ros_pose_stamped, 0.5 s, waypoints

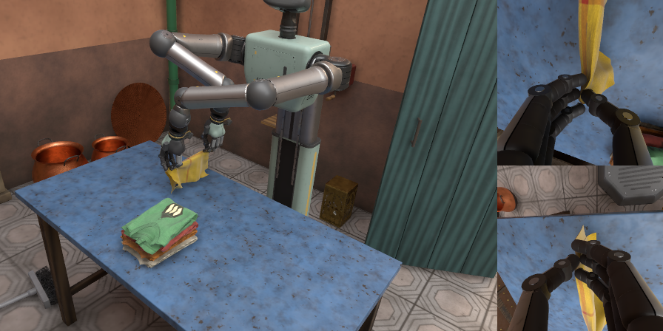R 280 -199 935, 0 -28 -96, 1 96 -28, 0, tips 0 -10 145, 23 -1 144, 0 7 148, -23 -2 146. L 504 -196 937, -1 -28 -96, 0 96 -28, 0, tips 0 10 145, 23 -1 146, 0 -7 148, -23 2 145. Base. Camera 1414 865 1716, -70 -52 -48, -62 78 6
right_pose: {position: {x: 0.2805, y: -0.1990, z: 0.9347}, orientation: {x: -0.003, y: -0.990, z: 0.141, w: 0.002}}
right_gripper: {position: 0.0000}
right_thumb: {thumb_x: 0.0000, thumb_y: -0.0098, thumb_z: 0.1453}
right_index: {index_x: 0.0230, index_y: -0.0014, index_z: 0.1444}
right_middle: {middle_x: 0.0000, middle_y: 0.0071, middle_z: 0.1483}
right_ring: {ring_x: -0.0230, ring_y: -0.0021, ring_z: 0.1458}
left_pose: {position: {x: 0.5040, y: -0.1960, z: 0.9372}, orientation: {x: 0.001, y: -0.990, z: 0.140, w: 0.004}}
left_gripper: {position: 0.0000}
left_thumb: {thumb_x: 0.0000, thumb_y: 0.0105, thumb_z: 0.1447}
left_index: {index_x: 0.0230, index_y: -0.0011, index_z: 0.1456}
left_middle: {middle_x: 0.0000, middle_y: -0.0072, middle_z: 0.1479}
left_ring: {ring_x: -0.0230, ring_y: 0.0018, ring_z: 0.1446}
base: {forward: 0.0000, left: 0.0000, turn_left: 0.000}

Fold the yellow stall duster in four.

right_pose: {position: {x: 0.2810, y: -0.1786, z: 0.9181}, orientation: {x: -0.005, y: -0.990, z: 0.144, w: 0.003}}
right_thumb: {thumb_x: 0.0000, thumb_y: 0.0013, thumb_z: 0.1403}
right_index: {index_x: 0.0230, index_y: -0.0009, index_z: 0.1443}
right_middle: {middle_x: 0.0000, middle_y: -0.0041, middle_z: 0.1437}
right_ring: {ring_x: -0.0230, ring_y: -0.0054, ring_z: 0.1443}
left_pose: {position: {x: 0.5054, y: -0.1740, z: 0.9200}, orientation: {x: 0.000, y: -0.990, z: 0.141, w: 0.004}}
left_thumb: {thumb_x: 0.0000, thumb_y: 0.0004, thumb_z: 0.1403}
left_index: {index_x: 0.0230, index_y: 0.0009, index_z: 0.1443}
left_middle: {middle_x: 0.0000, middle_y: 0.0028, middle_z: 0.1446}
left_ring: {ring_x: -0.0230, ring_y: 0.0021, ring_z: 0.1444}
base: {forward: 0.0000, left: 0.0001, turn_left: 0.000}
